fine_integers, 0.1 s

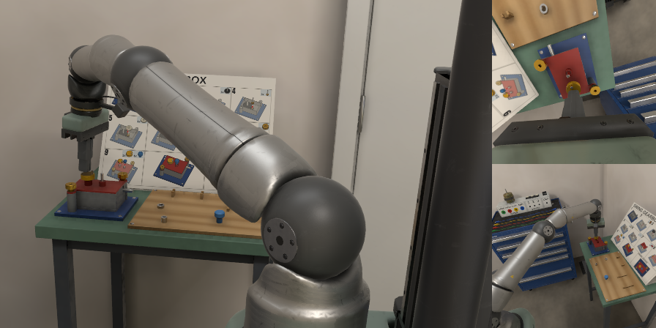R 485 -588 92, 8 -3 -100, 27 96 0, 0. Base. Camera 103 604 502, 2 -95 -31, -100 -4 4
48510,-58760,9169,4181,30309,-227,0,0,0,0

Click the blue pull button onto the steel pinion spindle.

47734,-58666,9870,3783,30360,-210,35,5,0,1
